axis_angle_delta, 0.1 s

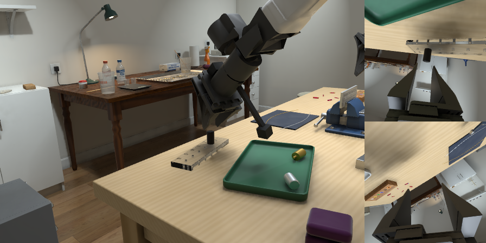R 296 -300 967, 70 6 -71, 23 93 30, 75. L 471 235 911, 73 -16 -67, 21 98 0, 36. Camera 42 768 1115, 68 -68 -27, -72 -69 -5

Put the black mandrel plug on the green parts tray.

left position: -0.1 0.0 -1.2; rotation: -0.41 0.91 -0.09 0.8
